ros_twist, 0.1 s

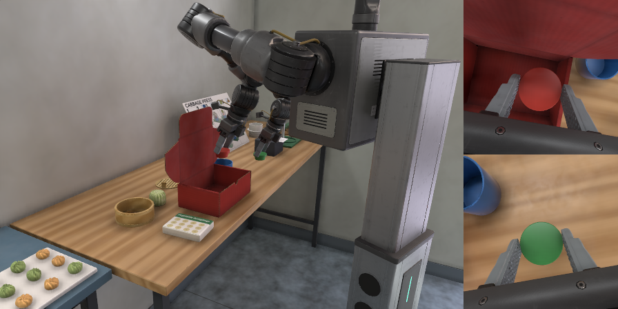R 544 -133 97, 39 16 -91, 39 -92 0, 56. L 479 125 177, 39 16 -91, 36 -93 0, 56. Base. Camera -480 882 549, 73 -61 -31, -64 -77 2

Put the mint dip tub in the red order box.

right_twist: {linear: {x: 0.000, y: 0.000, z: 0.000}, angular: {x: 0.00, y: 0.00, z: 0.00}}
right_gripper: {position: 0.046}
left_twist: {linear: {x: -0.004, y: -0.002, z: -0.061}, angular: {x: 0.00, y: 0.00, z: 0.00}}
left_gripper: {position: 0.046}
cmd_vel: {linear: {x: 0.000, y: 0.000}, angular: {z: 0.00}}
